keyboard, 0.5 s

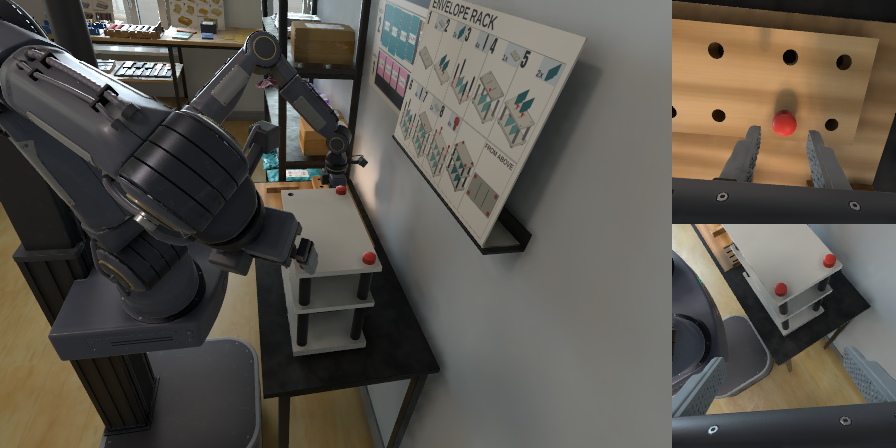R -61 327 374, 16 81 56, 96 0 -28, 110. L 49 688 1059, 0 100 0, 21 0 -98, 42. Base. Camera 772, 5 59 81, 100 -9 0

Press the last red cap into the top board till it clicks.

L> f33
